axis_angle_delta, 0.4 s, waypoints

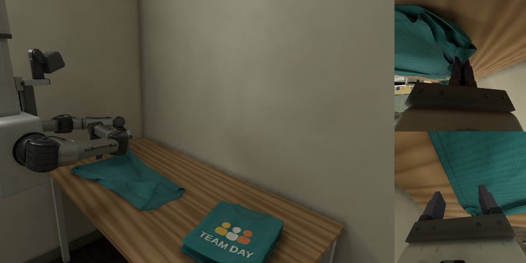R 501 179 73, 6 19 -98, -23 -95 -20, 70. L 698 131 69, -2 -49 -87, 94 -30 15, 4. Base. Camera -346 -1194 690, 77 57 -29, 60 -80 3

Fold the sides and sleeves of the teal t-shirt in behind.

right position: -1.7 -0.6 0.6; rotation: 0.03 -0.24 0.97 12.7; gripper: 6.2
left position: 0.0 0.0 0.0; rotation: -0.07 -0.36 0.93 0.1; gripper: 0.4
base: 0.0 0.0 0.0
